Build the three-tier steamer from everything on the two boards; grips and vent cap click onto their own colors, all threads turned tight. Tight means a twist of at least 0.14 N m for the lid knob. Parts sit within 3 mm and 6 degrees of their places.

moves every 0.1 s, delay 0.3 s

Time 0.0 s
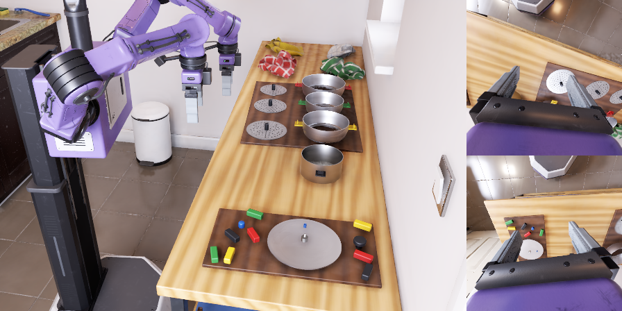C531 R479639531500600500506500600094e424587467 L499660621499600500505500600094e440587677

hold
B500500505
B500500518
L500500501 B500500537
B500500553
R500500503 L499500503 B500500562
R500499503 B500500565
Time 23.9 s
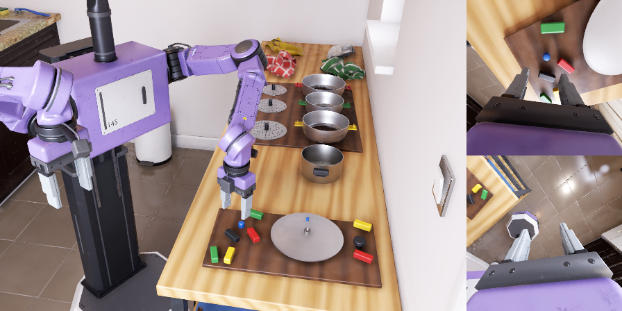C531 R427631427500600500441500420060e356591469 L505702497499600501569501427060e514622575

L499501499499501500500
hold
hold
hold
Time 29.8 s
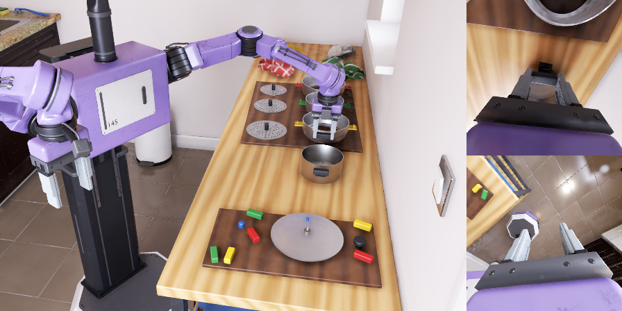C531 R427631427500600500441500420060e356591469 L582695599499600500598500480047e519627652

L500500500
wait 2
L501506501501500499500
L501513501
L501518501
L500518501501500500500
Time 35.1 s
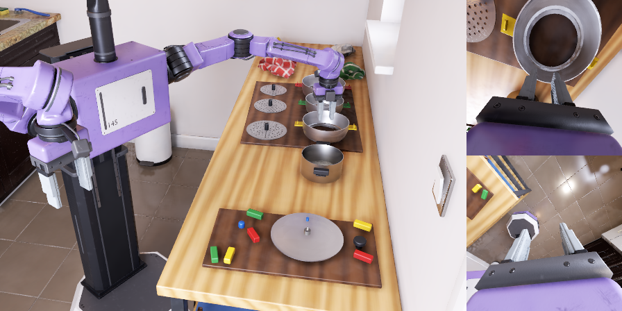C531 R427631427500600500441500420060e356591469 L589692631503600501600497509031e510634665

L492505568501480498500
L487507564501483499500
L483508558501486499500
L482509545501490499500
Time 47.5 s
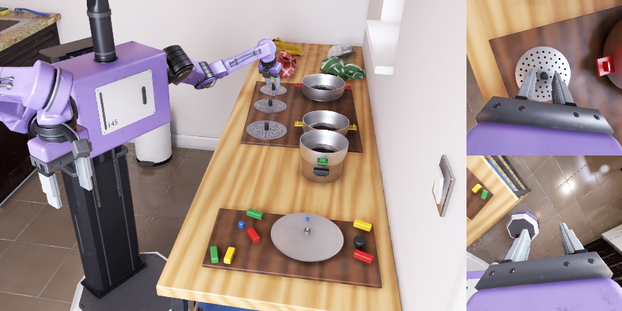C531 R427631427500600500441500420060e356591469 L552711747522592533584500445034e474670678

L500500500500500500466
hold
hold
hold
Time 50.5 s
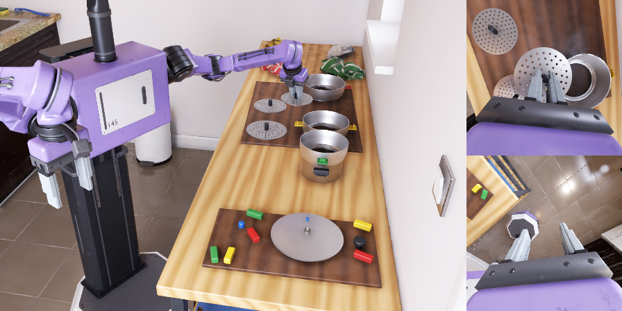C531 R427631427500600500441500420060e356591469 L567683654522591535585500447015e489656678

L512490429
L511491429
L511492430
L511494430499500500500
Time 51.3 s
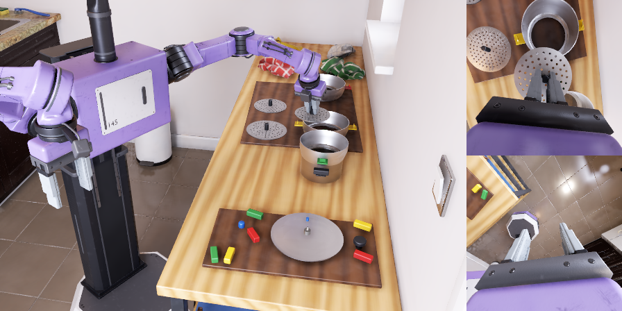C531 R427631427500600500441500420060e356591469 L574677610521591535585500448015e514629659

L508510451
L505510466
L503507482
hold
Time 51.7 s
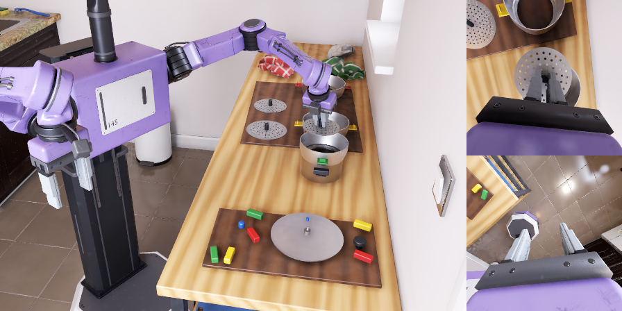C531 R427631427500600500441500420060e356591469 L577678587520591535586501448015e523618639

hold
hold
hold
L499509500
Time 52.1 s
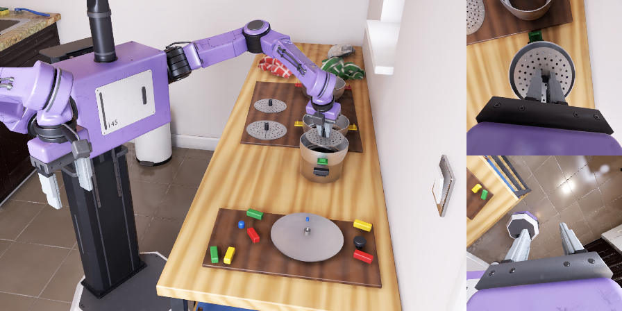C531 R427631427500600500441500420060e356591469 L579680579521592534585500448015e525617631

L499519500501500500500
L499530501
L500534500501500500500
L500533501
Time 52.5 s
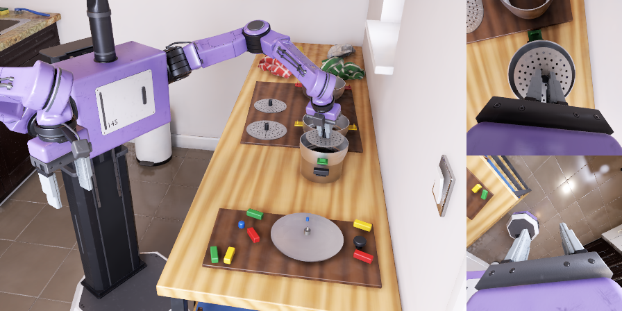C531 R427631427500600500441500420060e356591469 L579682578521592534586500448015e525617631

L500528500
L499520500
L499514500
L499508500
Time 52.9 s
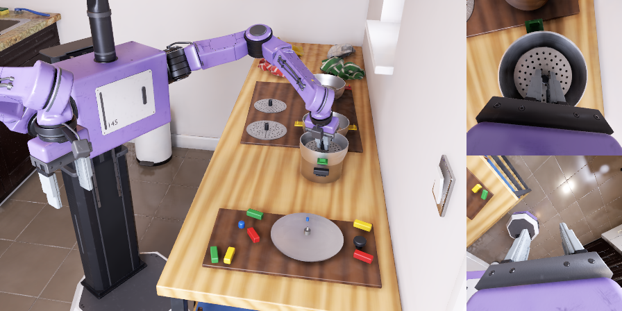C531 R427631427500600500441500420060e356591469 L579693579521591536586501448015e526620629

hold
hold
hold
L500501500500500500519
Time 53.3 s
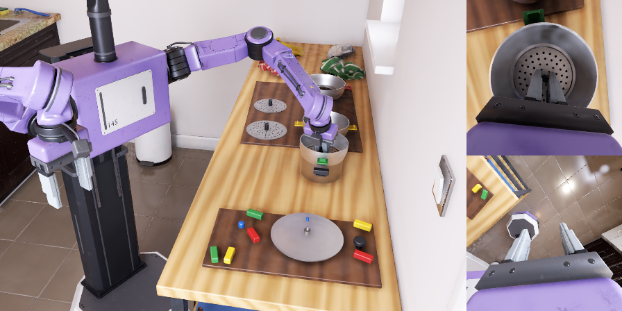C531 R427631427500600500441500420060e356591469 L579698579521591535585500448015e526622628

hold
hold
hold
L500495500
L500487500
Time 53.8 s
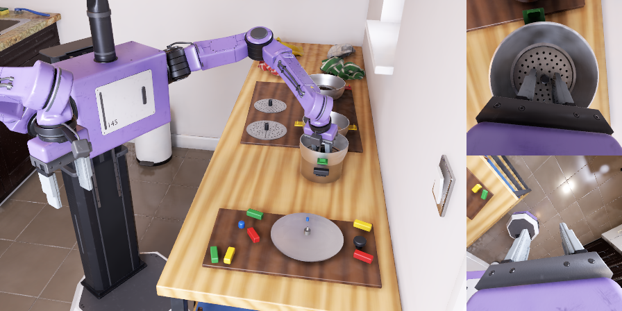C531 R427631427500600500441500420060e356591469 L578698579521591535586500448034e526622628

L500473500e498494505
L500458500
L498455499
L496462496
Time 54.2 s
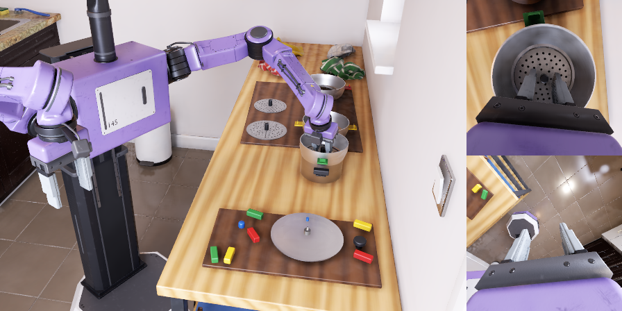C531 R427631427500600500441500420060e356591469 L579696579521591535586500448034e526621628

L488475487499499501526
L476485474497499502500
L465493461495499503500e500491486
L457501453493499504500e501493481
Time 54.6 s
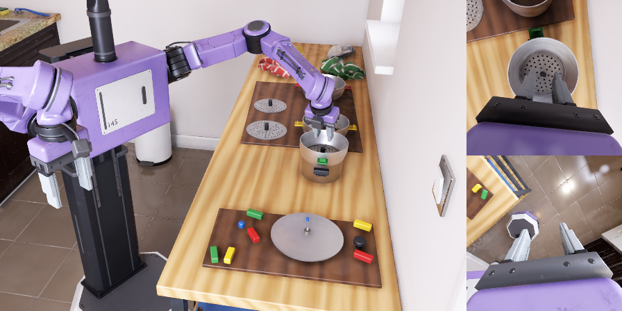C531 R427631427500600500441500420060e356591469 L577681577521592534586500448039e525616630

L453508449492499505500e502497478
L451514448491499506500e502499477
L451517447490498506500e502501476
L452520447489498506500e502503475
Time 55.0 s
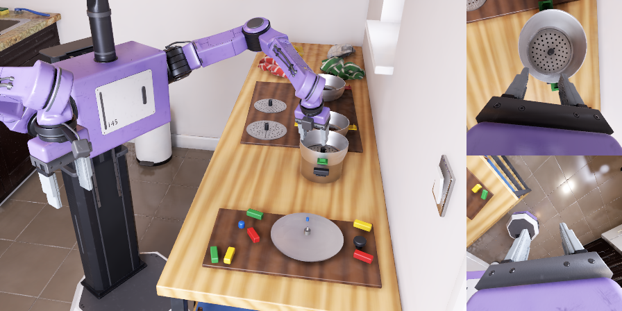C531 R427631427500600500441500420060e356591469 L564680563517594528586500449060e525613624

L452522447489498506500e502505474
L453524448489499506500e502508473
L453525448489499506500e502511471
L454527449490499506500e500511470
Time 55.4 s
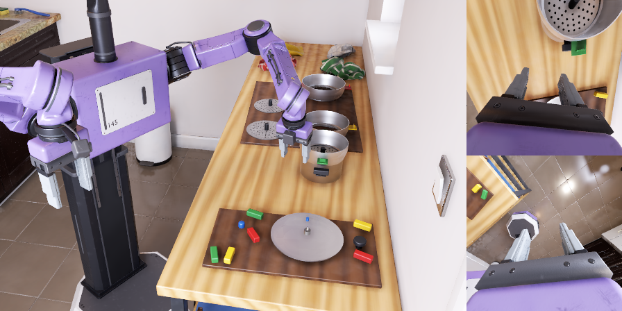C531 R427631427500600500441500420060e356591469 L549686547511598519587500451060e525613618

L455528451490499505500e499512468
L458528454492499504500e498515467
L465526461493499503500
L474522471495499502500
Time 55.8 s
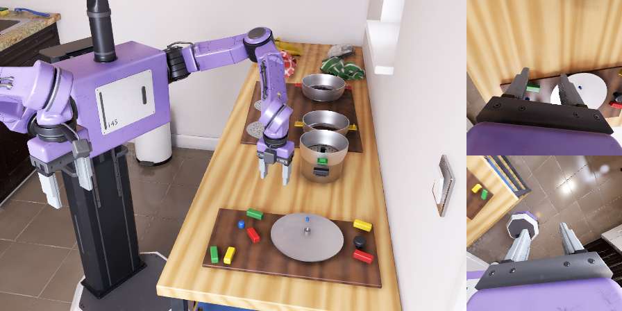C531 R427631427500600500441500420060e356591469 L533694530504600508588501452060e526616607

L484515482
L492508491498500501500
hold
hold
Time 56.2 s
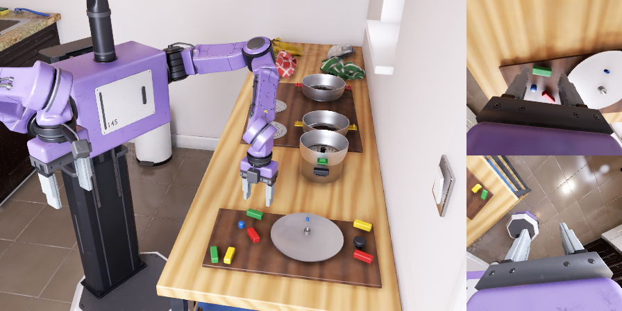C531 R427631427500600500441500420060e356591469 L521703517500600501588500453060e525621597

hold
L501509501
L501518502
L500524502
L500524501
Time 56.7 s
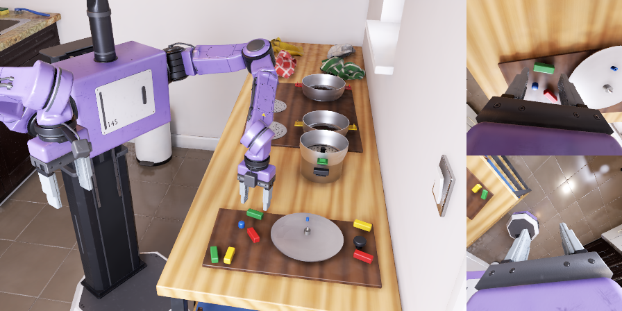C531 R427631427500600500441500420060e356591469 L520704516500600500588500453060e524622595

L500520501
L500515501e501510499
L500508500
L500504500
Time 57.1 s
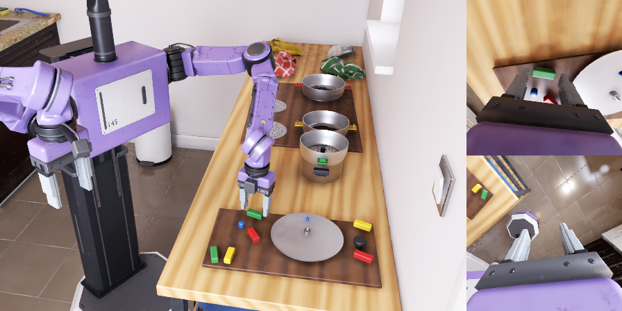C531 R427631427500600500441500420060e356591469 L520711516500600500588500453060e524625594

hold
L500500500500499500460
L500500500500499500460
L500500500500500500460
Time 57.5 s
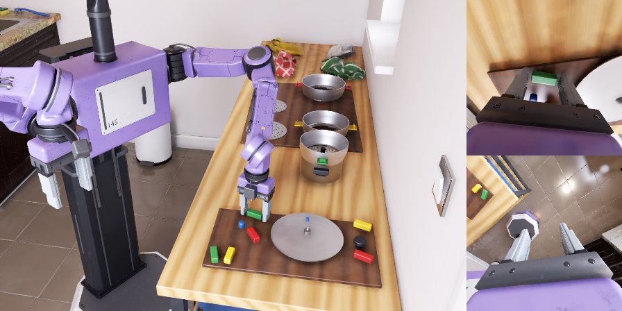C531 R427631427500600500441500420060e356591469 L520715516500600500588500453060e525627593

hold
hold
L500500500500500500490
L500500500500500500490
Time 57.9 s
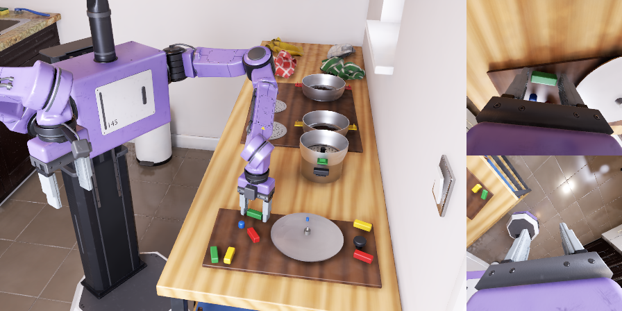C531 R427631427500600500441500420060e356591469 L520715516500600500589500454048e525627593

L500500500500500500490
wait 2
L500493501
L501486501
L504481503500499500500
L509479507
L521474516500497500500
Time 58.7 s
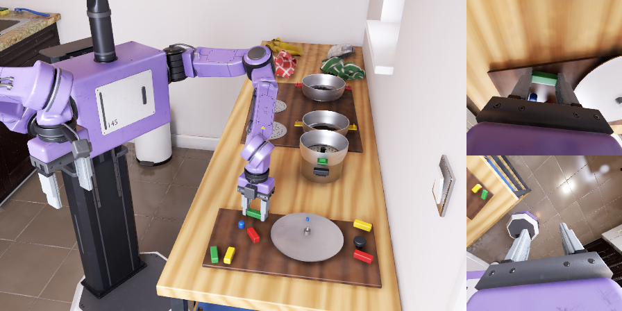C531 R427631427500600500441500420060e356591469 L520713516500600500588500453047e525626594

L534468525500495500500e505488532
L544464533500493500500e505488538
L548465536500492500500e504491539
L550466537500491500500e502491536
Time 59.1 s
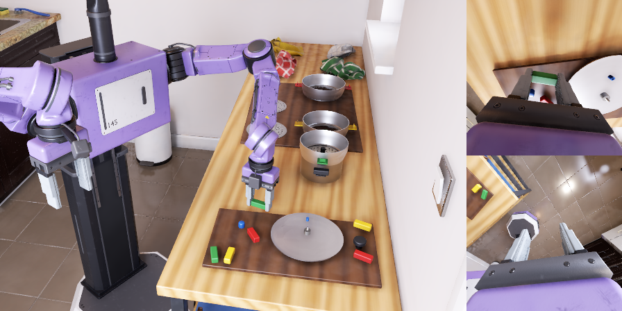C531 R427631427500600500441500420060e356591469 L525706519500600500589500455047e525623597

L551468537501490500500e500492533
L551470537501490500500e499494529
L551473538501490500500e499497525
L553475539500491500500
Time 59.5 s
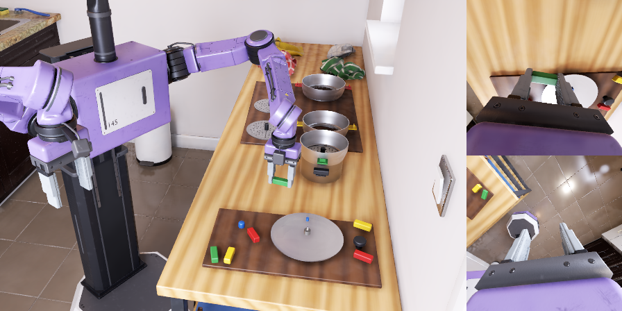C531 R427631427500600500441500420060e356591469 L541694531500600499593500464047e527619610

L553479539500492500500
L549486536500494500500
L542493531501495499500
L528499521
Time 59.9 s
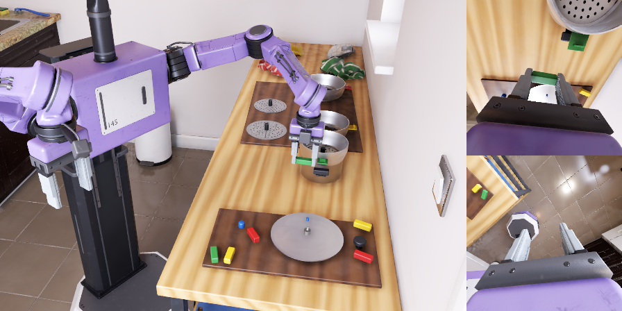C531 R427631427500600500441500420060e356591469 L562684546499600499597501476047e526618621

L516502512
hold
hold
hold
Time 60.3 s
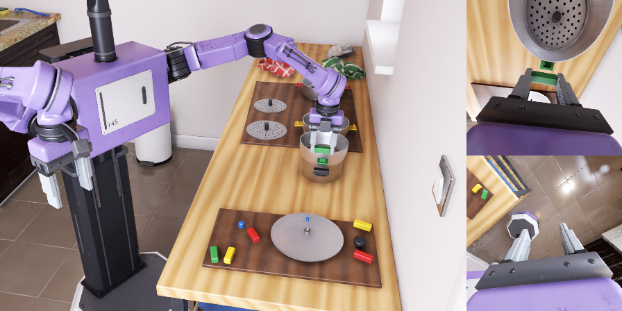C531 R427631427500600500441500420060e356591469 L573682554500600500598500481047e526618623

L500507500
L500513499
L500518500e502509500
L500518499e502510500
L500515500
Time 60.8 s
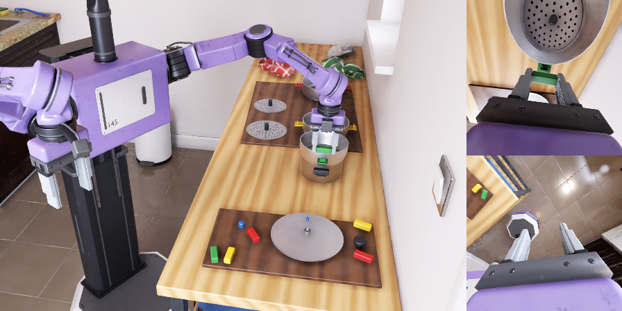C531 R427631427500600500441500420060e356591469 L573683554500600500598500481047e526618623

L500511500
hold
hold
hold
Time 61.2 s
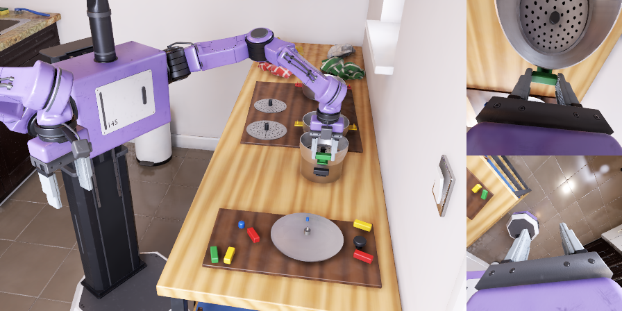C531 R427631427500600500441500420060e356591469 L574689554500600500598500481047e527621623

hold
L500505501
L500510502
L500514503
L500516503
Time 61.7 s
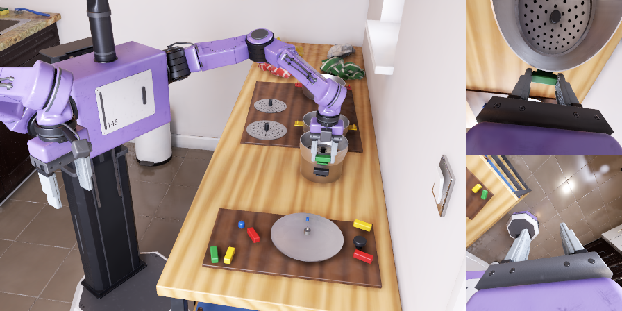C531 R427631427500600500441500420060e356591469 L574691554500600500598500481047e527622623

hold
hold
L501508503
L501502502
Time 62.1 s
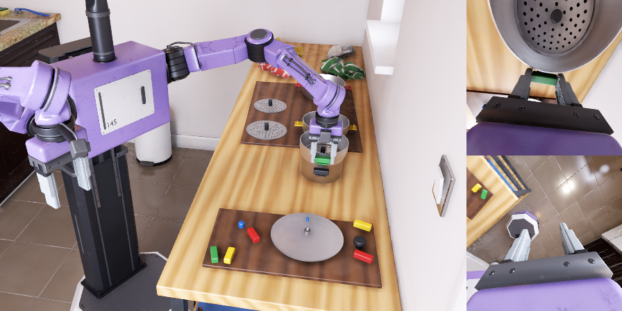C531 R426631427500600500441500420060e356591469 L573692554501600499598499480048e527622623

L500497501
L500494501
L500494500
hold
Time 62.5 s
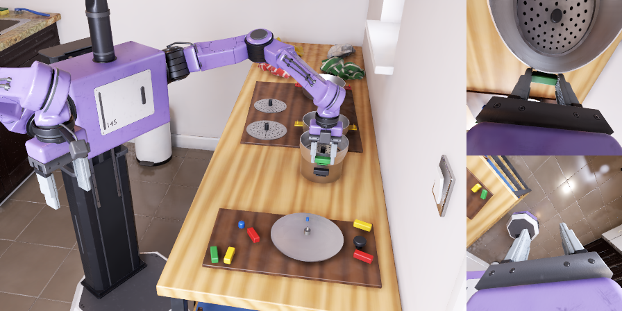C531 R426631427500600500440500420060e356591469 L573692554501600499598499480047e527622623

L499495500
hold
hold
hold
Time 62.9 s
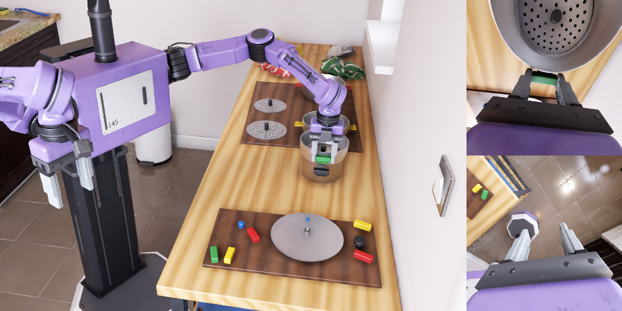C531 R427631427500600500441500420060e356591469 L574691554500600499598500481047e527622623

L500501501
L499503501
L499504501
L499502500501499500513
